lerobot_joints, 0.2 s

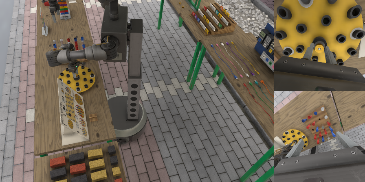R joints 129 26 -128 89 -73 35 146, 566 -284 1217, 0 0 -100, 0 -100 0, 110. L joints 82 8 -114 110 -69 -15 -3, 391 75 887, 0 0 -100, 23 97 0, 37. Torso joints 835. Base. Camera -72 1506 2343, -3 -66 -75, -100 0 4
{"right_j1.pos": 129.5, "right_j2.pos": 26.4, "right_j3.pos": -128.1, "right_j4.pos": 89.2, "right_j5.pos": -72.6, "right_j6.pos": 35.0, "right_j7.pos": 146.3, "right_grip.pos": 100, "left_j1.pos": 82.4, "left_j2.pos": 8.4, "left_j3.pos": -113.7, "left_j4.pos": 110.1, "left_j5.pos": -68.7, "left_j6.pos": -15.2, "left_j7.pos": -3.0, "left_grip.pos": 33, "t1.pos": 835.1, "forward.pos": 0.0, "left.pos": 0.0, "turn_left.pos": 0.0}

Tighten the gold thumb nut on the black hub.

{"right_j1.pos": 129.5, "right_j2.pos": 26.4, "right_j3.pos": -128.1, "right_j4.pos": 89.2, "right_j5.pos": -72.6, "right_j6.pos": 35.0, "right_j7.pos": 146.3, "right_grip.pos": 100, "left_j1.pos": 80.8, "left_j2.pos": 8.8, "left_j3.pos": -111.3, "left_j4.pos": 109.8, "left_j5.pos": -71.5, "left_j6.pos": -16.0, "left_j7.pos": 25.4, "left_grip.pos": 33, "t1.pos": 835.2, "forward.pos": 0.0, "left.pos": 0.0, "turn_left.pos": 0.0}
